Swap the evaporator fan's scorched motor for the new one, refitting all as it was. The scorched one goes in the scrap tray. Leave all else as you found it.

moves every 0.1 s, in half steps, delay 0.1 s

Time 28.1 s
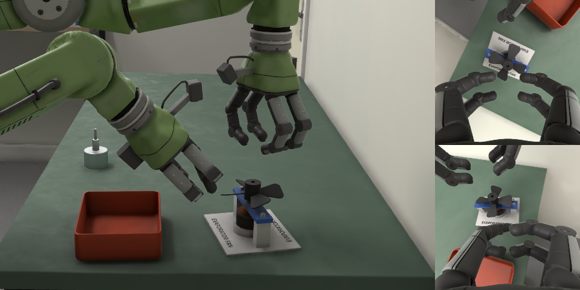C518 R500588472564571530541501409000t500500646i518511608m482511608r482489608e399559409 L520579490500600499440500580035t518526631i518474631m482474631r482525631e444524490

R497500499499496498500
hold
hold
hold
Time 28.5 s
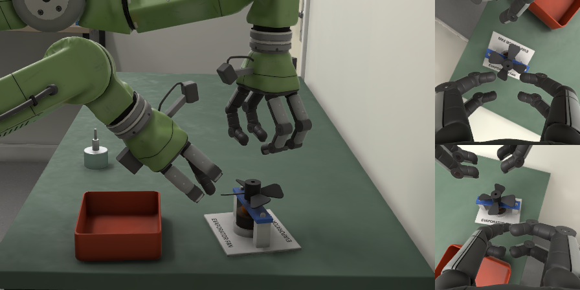C518 R500588472564571531543500410000t500500646i518511608m482511608r482489608e399560408 L521579490500600499440500580035t518526631i518474631m482474631r482525631e444524490

hold
R496498497 L495496498
R496496497
R496496497
L496498497
hold
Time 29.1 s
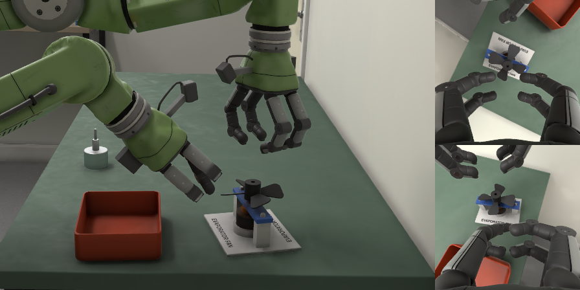C518 R500588472564571531543500410000t500500646i518511608m482511608r482489608e398560408 L520578490500600499440500580035t518526631i518474631m482474631r482526631e443524490

hold
R497504499 L497504499
R497516499e505528502 L497516499e502518499
R497530499e505544502 L497530499e502534499
R499536498e504546503 L497536499e502540499
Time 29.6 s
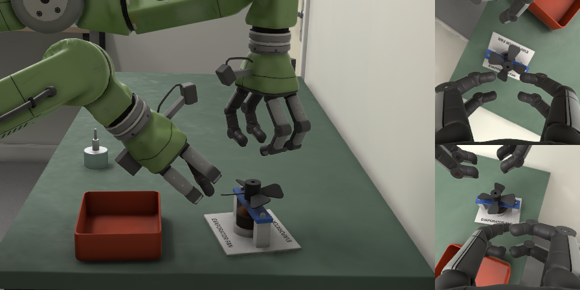C518 R500591472564571531543500410000t500500646i518511608m482511608r482489608e399564408 L520582490499600500440500580035t518526631i518474631m482474631r482526631e443528490

R499526498e503530501 L499526498e502526499
R497512499 Le500512500
hold
hold
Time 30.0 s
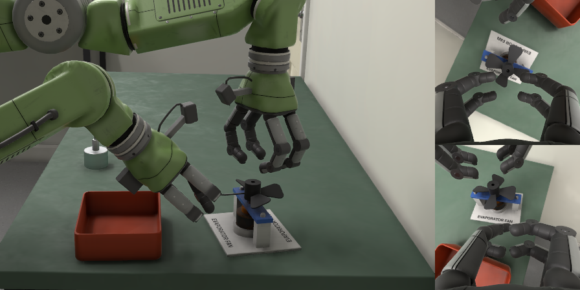C518 R500595472564571531543500410000t500500646i518511608m482511608r482489608e399569408 L520586490500600499440500580035t518526631i518474631m482474631r482526631e443532490

hold
hold
R512512506 L501510502
R525524510500498500500 L502524504
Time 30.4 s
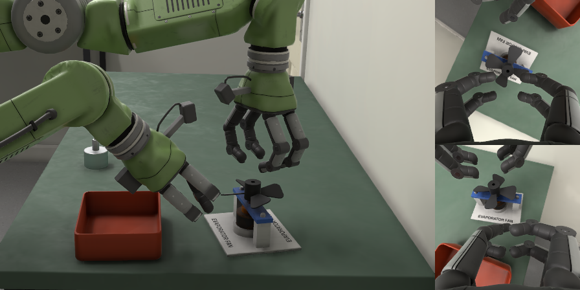C518 R500595472564571531543500410000t500500646i518511608m482511608r482489608e399568409 L520586490500600500440500580035t518526631i518474631m482474631r482526631e444532490

R535534517 L501534502
R538538519 L498536501t500496500i500503500m500503500r500497500
R537540518 L497532499501500497500t500494500i500505500m500505500r500495500
R531536514 L497524499i500505500m500505500r500495500
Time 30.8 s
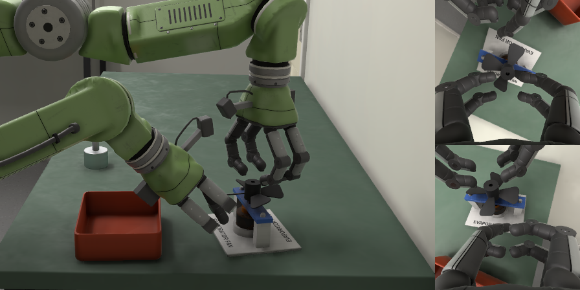C518 R508604476563571531544500410000t500500646i518511608m482511608r482489608e406567413 L521594491500600500440500580030t518523631i518477631m482477631r482523631e443536490

R518528509 L496512497i500505500m500505500r500495500
R506520504 Lt500498500i500505500m500505500r500495500
R497520499 Li500505500m500505500r500495500
R495520498 Lt500498500i500501500m500505500r500495500
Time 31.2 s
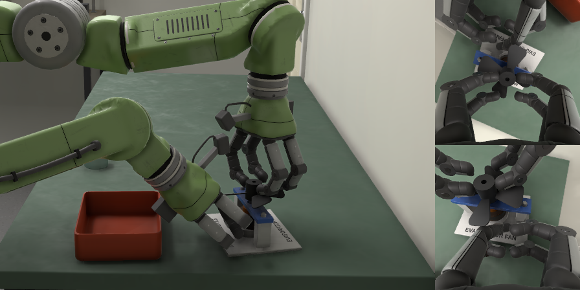C518 R511608478564571531544500410000t500501646i518511608m482511608r482489608e408567414 L521595491501600500440500580022t518519630i518481631m482482631r482518631e443537490

R492526497498500501500t500499501 Lt500497500i500499500m500505500r500495500
R492532497 Lt500502500m500505500r500495500
R493532495 Lm500505500r500495500
Rt497495502 Lm500505500r500495500
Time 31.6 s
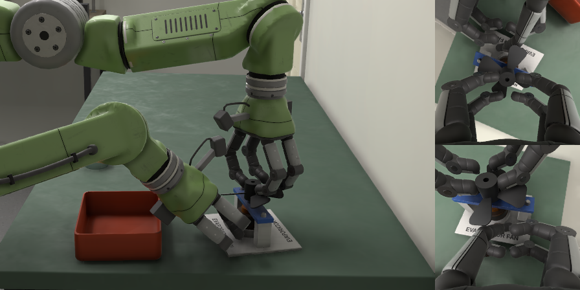C518 R510609479565569532544500410000t503504645i518511608m482511608r482489608e407568414 L520595491501600500440500580022t518519631i518481631m482487631r482513631e443537490

Lm500505500r500495500
R497530490t496494503 Lm500505500r500495500
Rt496493503 Lm500505500r500495500
R497530488t496492503 Lt500494499i500505498m500504498r500496498
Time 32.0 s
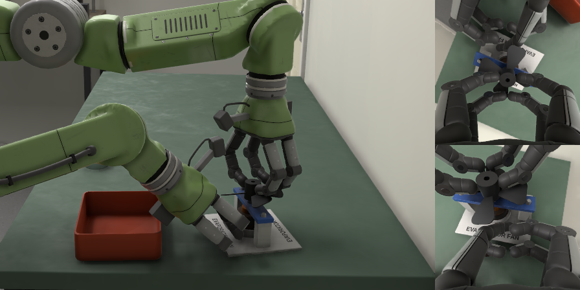C518 R510609479565569532544499410000t502504646i518511608m482511608r482489608e407568414 L520595490501600500440500580024t518520630i518481631m482493631r482507631e443537490

Rt496492502 Lt500488495i500514493m500512492r500488491
Rt495493502 Lt500484492i500522487m500519485r500481484
Rt495496501 Lt500486492i500523486m500519485r500480484
Rt495492502 Lt500485492i500524486m500520486r500479485
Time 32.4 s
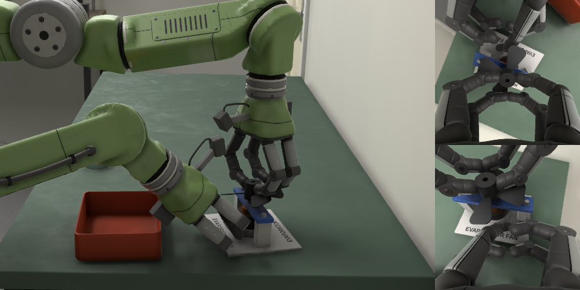C518 R511608478565569532544500410000t501502647i518511608m482511608r482489608e407568414 L520596490501600500440500580017t518516630i518483630m482495629r482506629e443537490

hold
Rt495494500
Rt495490501 Lt500485491
hold
Rt496492501 L502500499
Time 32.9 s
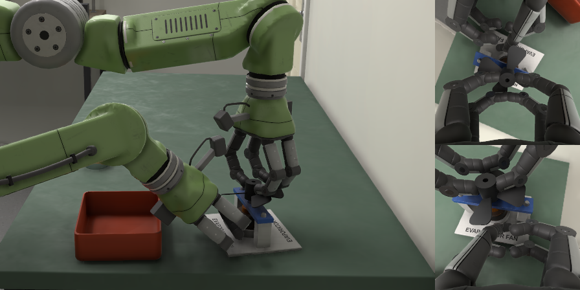C518 R511608478565569532544499410000t501501646i518511608m482511608r482489608e407568414 L520595490501600500440500580017t518516630i518483630m482495629r482505629e443537490

Rt496492500 L504502498
Rt496495500
Rt496491501 L502502499
hold
Rt495491501
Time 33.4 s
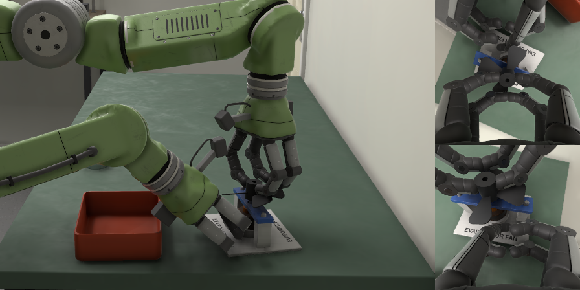C518 R511609478565569532544499410000t502499645i518511608m482511608r482489608e408568414 L521595490500600500440500580017t518516630i518483630m482495629r482505629e444537490

Rt495490502 L500498500
Rt495489502 L500490500
Rt495489502 L497482499
L497474499
Rt494487504 L499466498
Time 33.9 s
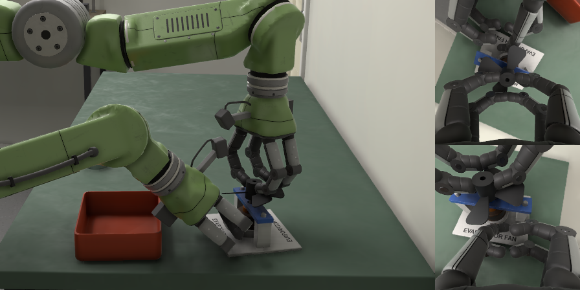C518 R512609478565569531544500410000t501497644i518511608m482511608r482489608e407568414 L521594490500600500440500580017t518516631i518483631m482495629r482505629e443536490

Rt495490503 L499462498
L499462498
hold
L498496501
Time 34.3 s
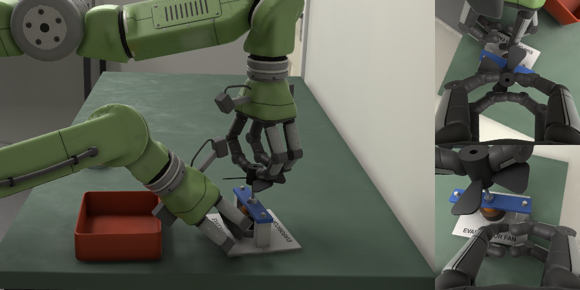C518 R511609478565569531544499410000t501497644i518511608m482511608r482489608e407568414 L521587490501600500440501580017t518516630i518483631m482495629r482505629e443533490

L498508501
hold
hold
Rt495489503
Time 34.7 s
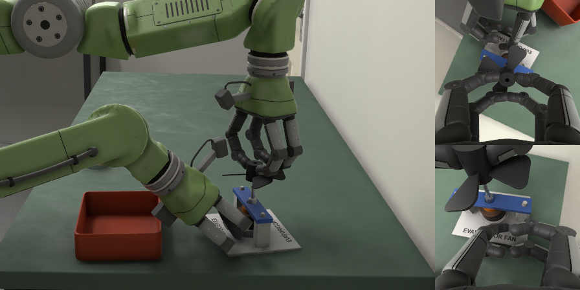C518 R511609478565569531544499410000t501497644i518511608m482511608r482489608e407568414 L520588490501600500440500580017t518516630i518483631m482495629r482505629e443534490

Rt496490503
Rt495489503
Rt496490503 L497500499
Rt495487504
Rt496490503
hold
Rt496489503 L499500503t500486491i500522485m500519487r500481486
R491532495t496490503 L495500518t500488492i500520487m500516489r500483488
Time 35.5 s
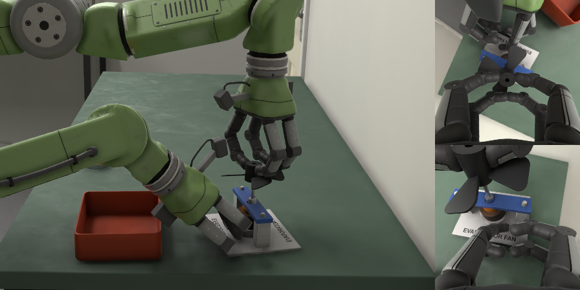C518 R511609478565569531544499410000t501497644i518511608m482511608r482489608e407568414 L520588490501600500440500580017t518516630i518483631m482495629r482505629e443534490

R490534494t496489503 L490498536t500489493i500518489m500515490r500484490
R488536494t496490503 L483498561t500490494i500517490m500514491r500486491
R488538494t495487504 L476500585501502502500i500516491m500513492
R488540494t496490503 L472502600t500491495i500515491m500512492r500487492
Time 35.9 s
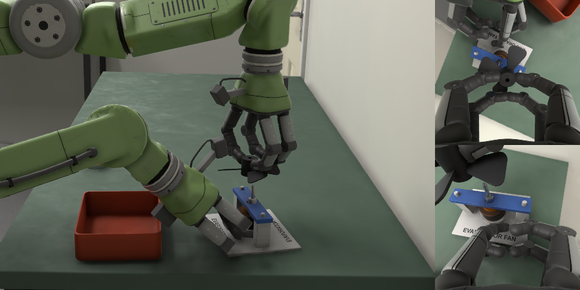C518 R511609478565569532544500410000t501497644i518511608m482511608r482489608e407568414 L517588500501600500440501580017t518516630i518483631m482495629r482505630e441535495

L471504602m500512493e483498544
R488542494 L475528592500500500500i500514492r500488493e483510539
R490544494t495489503 L482556573m500511493e486520531
R489546492t494487504e499508498 L487582542e493538517
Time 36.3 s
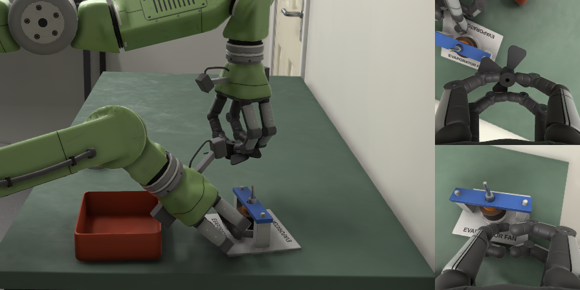C518 R511609478566569532544499410000t502498644i518511608m482511608r482489608e407568414 L512591520500600500441501581017t518516630i518483631m482495629r482505630e437537503

Rt494489503e496504497 L499586516t500492496
R489548490 L500576500
R489550490 L501554497
R489552490 L502526499
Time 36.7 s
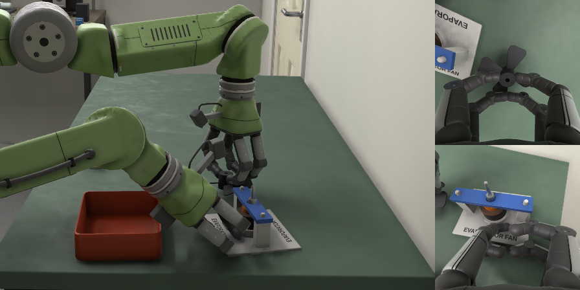C518 R511609478566568532544500410000t502499643i518511608m482511608r482489608e407568414 L511607523500600500441500581017t518516631i518483631m482495629r482505630e437544504

hold
R486554489t493488503
R488556488
hold
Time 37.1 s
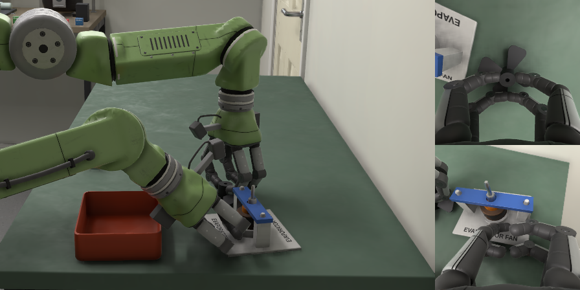C518 R511609478566568532544499410000t503499643i518511608m482511608r482489608e407568414 L511610524500600500441500581017t518516631i518483631m482495629r482505630e436545504

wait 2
Rt492489503
L504502498
L505502497
hold
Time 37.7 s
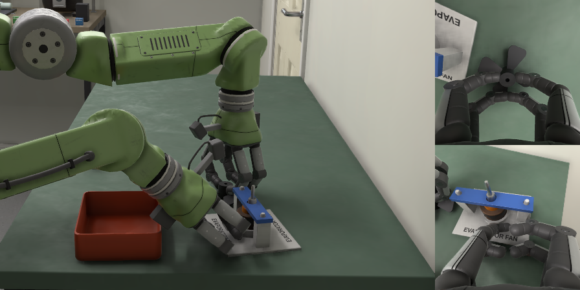C518 R511609478566568532544499410000t503499643i518511608m482511608r482489608e407568414 L511610523500600500441500581017t518516631i518483631m482495629r482505630e437545504

hold
Rt491489503
hold
L502500499t500495498i500508497m500506497r500493497
R485556487 L502498499t500499500i500501500m500501500r500499500
Lt500501500i500499500m500499500r500501500
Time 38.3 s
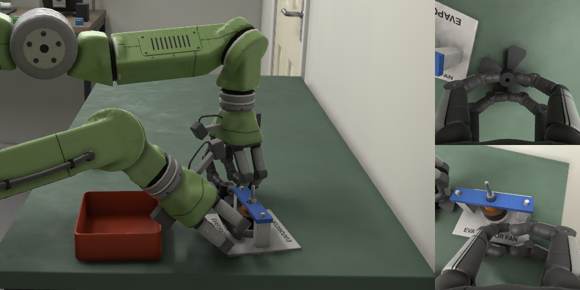C518 R511609478566568532544499410000t502499643i518511608m482511608r482489608e407568414 L511609523500600500441500581018t518516631i518483631m482494630r482505630e437544504

Lt500502499i500499499r500501499
L501500497t500502499i500499499m500498499r500502499
Lt500502499i500498499m500498499r500502499
L501490497t500507500i500492500m500488500r500511500
